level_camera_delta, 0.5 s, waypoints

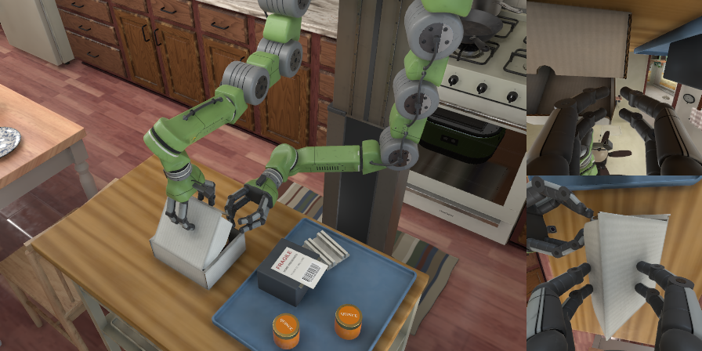R -206 846 825, 9 99 13, -56 16 -81, 64, tips 18 -40 146, 18 40 147, -18 40 147, -18 -41 147. L -105 892 827, -53 9 -84, 85 3 -53, 14, tips 18 15 147, 18 -15 146, -18 -19 147, -18 15 146. Base. Camera 1004, -3 67 75, 100 4 0

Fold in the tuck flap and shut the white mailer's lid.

R499502499500500501499t499501500i500500500m500500500r500504499 L537495547500500500501t500500500i500500500m500504500r500500500 B500500500
